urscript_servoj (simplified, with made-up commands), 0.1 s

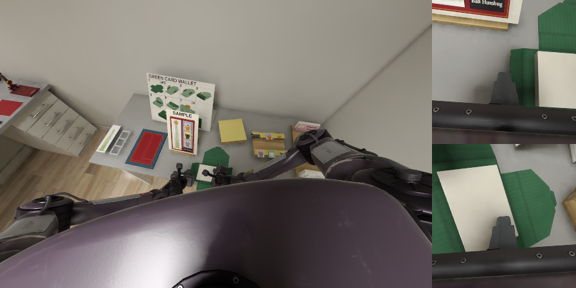R joints 43 30 -122 94 23 -57 -141, 358 -58 36, 59 10 -80, 72 -52 46, 0. L joints 34 39 -108 90 23 -37 -112, 388 92 23, 59 -24 -77, -38 -92 -1, 0. Torso joints 930. Base. Camera 116 -11 822, 46 -10 -88, -20 -98 0
right: servoj([0.7485, 0.5155, -2.1214, 1.6345, 0.3991, -1.0005, -2.4641])
right: rq_move(255)
left: servoj([0.5936, 0.6738, -1.8910, 1.5694, 0.4004, -0.6531, -1.9474])
left: rq_move(255)
set_torso([0.930])
set_base([0.000, 0.000, 0.0000])

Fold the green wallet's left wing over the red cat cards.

right: servoj([0.7416, 0.5159, -2.1168, 1.6222, 0.3844, -0.9939, -2.4590])
left: servoj([0.6003, 0.6885, -1.8879, 1.6100, 0.3953, -0.6556, -1.9487])
left: rq_move(254)
set_base([0.000, 0.000, -0.0002])
